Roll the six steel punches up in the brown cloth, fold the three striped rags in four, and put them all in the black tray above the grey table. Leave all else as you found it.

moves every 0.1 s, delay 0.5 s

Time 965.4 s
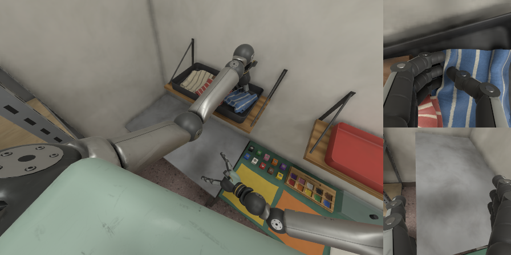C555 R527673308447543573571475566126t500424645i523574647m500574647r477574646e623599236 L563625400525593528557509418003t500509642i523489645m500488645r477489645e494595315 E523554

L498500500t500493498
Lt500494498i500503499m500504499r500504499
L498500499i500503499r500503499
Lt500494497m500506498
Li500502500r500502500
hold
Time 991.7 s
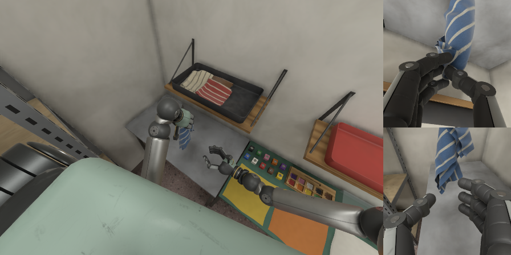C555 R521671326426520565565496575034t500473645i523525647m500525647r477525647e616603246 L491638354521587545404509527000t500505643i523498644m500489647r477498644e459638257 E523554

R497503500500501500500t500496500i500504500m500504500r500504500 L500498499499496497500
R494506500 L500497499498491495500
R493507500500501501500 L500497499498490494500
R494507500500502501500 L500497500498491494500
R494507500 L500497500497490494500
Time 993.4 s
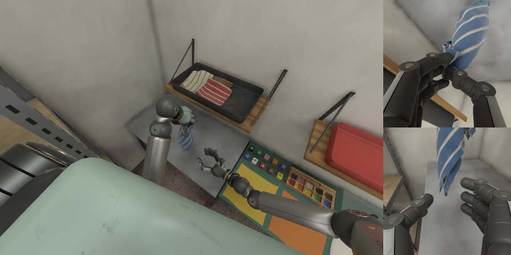C555 R514681327430517569570498571042t500469645i523529647m500529647r477529647e606613246 L492635354525586544408535483000t500505643i523498644m500488647r477498644e460638258 E523554

R494506500500502500500 L500497499497490494500
R494507500500502501500 L500497499497491494500
R494507501 L501496499498491494500
R494507500500501501500 L501496499498490494500
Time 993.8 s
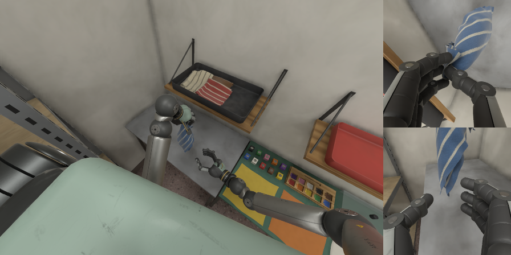C555 R512684328431516571571498570042t500469645i523529647m500529647r477529647e601617246 L493633354526586544415542468000t500505643i523498644m500488647r477498644e460638258 E523554

R495507500 L500497499497490494500
R494507500501502500500 L500497499497490494500
R494507501 L501497499498491494500
R494508500500501501500 L501497499498491494500
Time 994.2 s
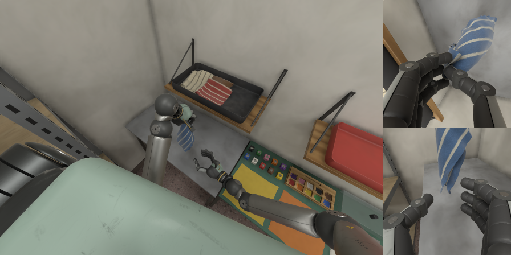C555 R509688328433515572573499568042t500469645i523529647m500529647r477529647e597620245 L493632354527585545425548454000t500505643i523498644m500488647r477498644e460638259 E523554

R494507500500501501500 L500497499497490494500
R495507500500502501500 L500497500497490494500
R495506500 L501497499498491495500
R496503500500501500500 L501498499499495497500
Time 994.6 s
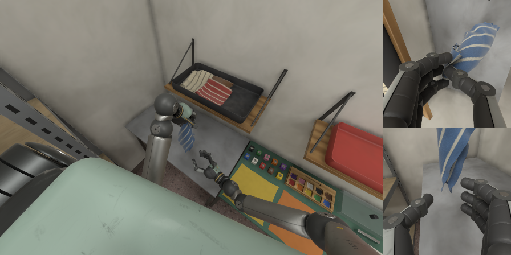C555 R507691329434514574575499567042t500469645i523529647m500529647r477529647e592623245 L494631354528585545438552442000t500505643i523498644m500488647r477498644e459638259 E523554

hold
R500500499
L500499499500500500500
hold
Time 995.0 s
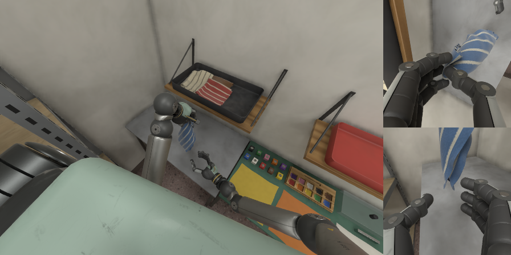C555 R505694329435513575576500565042t500469645i523529647m500529647r477529647e587626244 L494630354529584546452554431000t500505643i523498644m500488647r477498644e459638260 E523554

hold
hold
L500499498
hold
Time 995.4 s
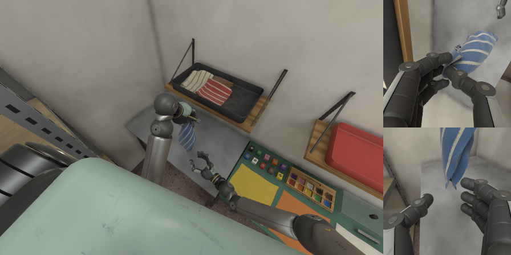C555 R504695330436513575576500565042t500469645i523529647m500529647r477529647e586626244 L494630354529584546453555430000t500505643i523498644m500488647r477498644e459638260 E523554

hold
hold
hold
hold
hold
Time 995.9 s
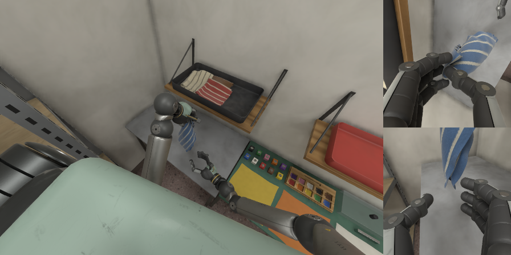C555 R504695330436513575576500565042t500469645i523529647m500529647r477529647e587626243 L495630354529584546453554430000t500505643i523498644m500488647r477498644e459638260 E523554

hold
hold
hold
hold
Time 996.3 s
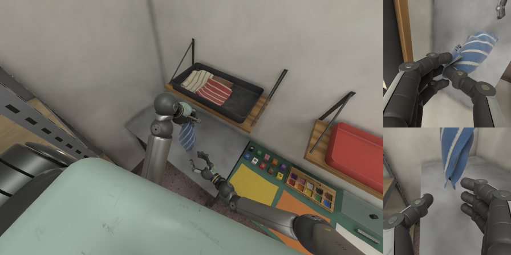C555 R504695330436513575576500565042t500469645i523529647m500529647r477529647e587626243 L495630354529584546453554430000t500505643i523498644m500488647r477498644e459638260 E523554

hold
hold
hold
hold
